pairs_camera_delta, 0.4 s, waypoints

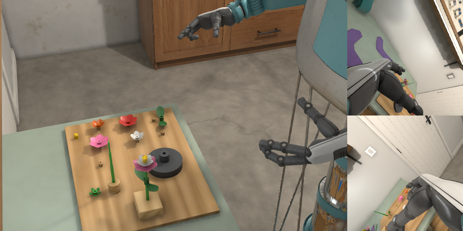R 71 -232 1361, -42 67 -61, -84 -2 55, 80, tips 15 -12 123, 18 106 124, 4 61 109. L 213 17 900, -68 -46 57, 67 -70 24, 96, tips 15 12 123, 21 -106 124, 4 -106 125. Camera 924, -1 -79 -62

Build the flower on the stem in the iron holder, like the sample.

R: position x=+0 y=+0 z=+0 grip=-9 thumb thumb_x=+0 thumb_y=+0 thumb_z=+0 index index_x=-2 index_y=+0 index_z=+0 middle middle_x=+1 middle_y=-18 middle_z=-34
